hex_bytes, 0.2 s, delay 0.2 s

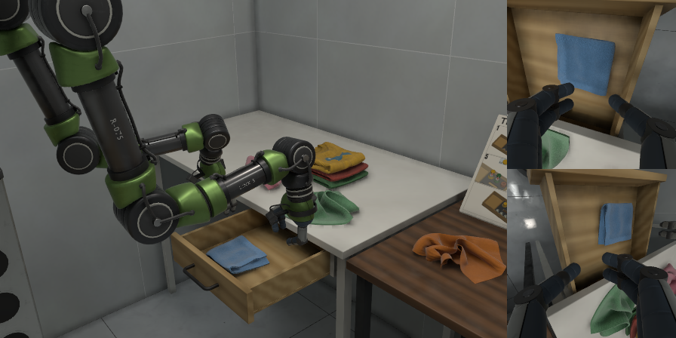R 47 628 1091, -25 85 47, -52 -53 67, 28, tips 0 -23 146, 12 22 147, -12 22 147. L -121 657 1305, 21 97 -14, -59 24 77, 45, tips 0 31 146, 12 -30 147, -12 -31 147. Base. Camera 1479, -2 38 92, 100 5 0

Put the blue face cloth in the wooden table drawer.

800800800800800800C7980080080080080080080080080080E7A38A78268017FCB708007EE80080080C8008008127F3800800800
